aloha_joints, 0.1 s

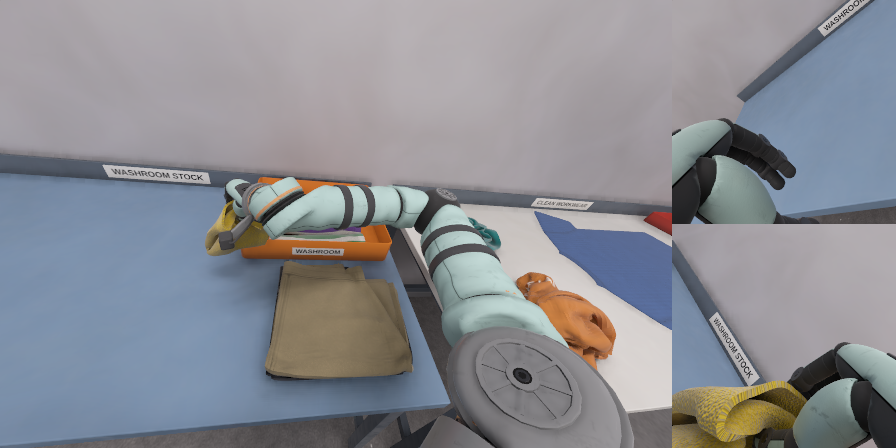R joints 77 68 -53 126 56 -93 105, 580 -171 1017, 49 1 -87, 87 2 49, 11, tips 13 25 105, 18 48 105, 3 48 105. L joints 83 115 -70 122 92 -49 54, 500 403 1012, 18 0 -98, -98 1 -18, 36, tips 13 -15 105, 17 -63 105, 3 -63 105. Torso joints 178. Base. Head -40 29. Camera 174 -57 1308, 56 -57 -61, -63 -76 14
[1.450, 2.003, -1.218, 2.121, 1.604, -0.860, 0.940, 0.44, 0.013, -0.015, 0.105, 0.017, -0.063, 0.105, 0.003, -0.063, 0.105, 1.343, 1.189, -0.923, 2.206, 0.973, -1.623, 1.831, 0.13, 0.013, 0.025, 0.105, 0.018, 0.048, 0.105, 0.003, 0.048, 0.105, 0.178, 0.000, 0.000, 0.000, -0.700, 0.498]

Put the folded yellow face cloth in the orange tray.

[1.450, 2.003, -1.218, 2.121, 1.604, -0.860, 0.940, 0.45, 0.013, -0.015, 0.105, 0.017, -0.064, 0.105, 0.003, -0.063, 0.105, 1.316, 1.239, -0.906, 2.191, 0.964, -1.572, 1.803, 0.08, 0.013, 0.027, 0.104, 0.018, 0.046, 0.105, 0.003, 0.047, 0.105, 0.178, 0.000, 0.000, 0.000, -0.699, 0.498]
